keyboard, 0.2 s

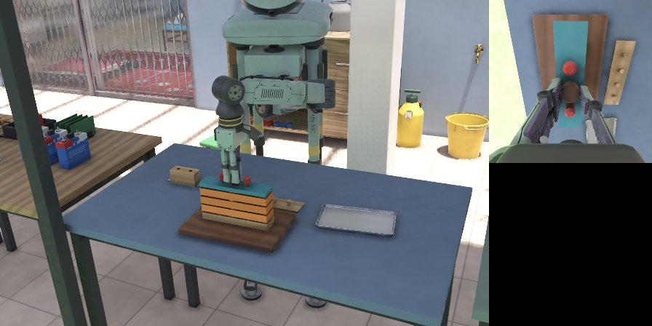R -66 650 1356, 0 100 0, 42 0 91, 30. Base. Camera 826, -2 42 91, 100 6 0

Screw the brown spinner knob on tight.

> e19 x6
